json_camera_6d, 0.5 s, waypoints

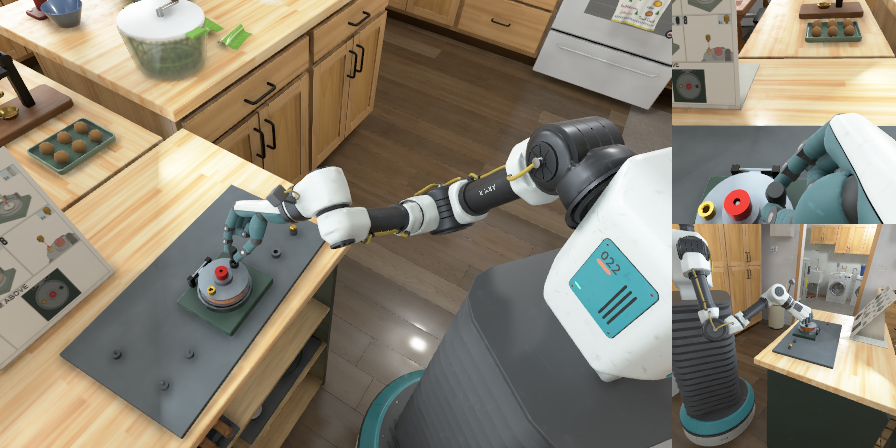R -193 50 834, -47 84 27, -74 -55 39, 5, tips 15 32 124, 16 59 125, 7 45 63, -10 43 56, -22 41 51. Camera 798, 6 -63 -77
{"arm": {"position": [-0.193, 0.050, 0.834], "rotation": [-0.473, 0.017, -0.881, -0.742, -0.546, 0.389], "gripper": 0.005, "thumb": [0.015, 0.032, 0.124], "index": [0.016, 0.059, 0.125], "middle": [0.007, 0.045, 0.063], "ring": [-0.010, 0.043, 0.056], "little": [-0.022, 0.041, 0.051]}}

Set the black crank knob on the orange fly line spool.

{"arm": {"position": [-0.193, 0.058, 0.840], "rotation": [-0.474, 0.016, -0.880, -0.742, -0.546, 0.389], "gripper": 0.000, "thumb": [0.017, 0.045, 0.120], "index": [0.018, 0.046, 0.120], "middle": [0.007, 0.045, 0.063], "ring": [-0.010, 0.043, 0.056], "little": [-0.021, 0.041, 0.051]}}
